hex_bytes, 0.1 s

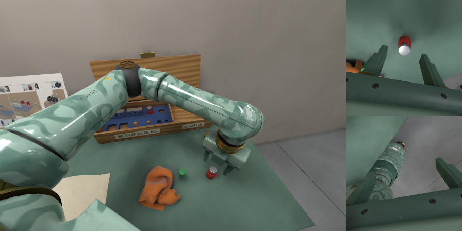R 352 239 -10, 0 100 0, 90 0 -43, 110. L 141 401 194, -2 100 1, 77 2 -64, 60. Base. Head 26 43. Camera 1347, 0 68 73, 100 0 0

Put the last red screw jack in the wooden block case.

8008008008008008000007FC809833800800800744800800800800800
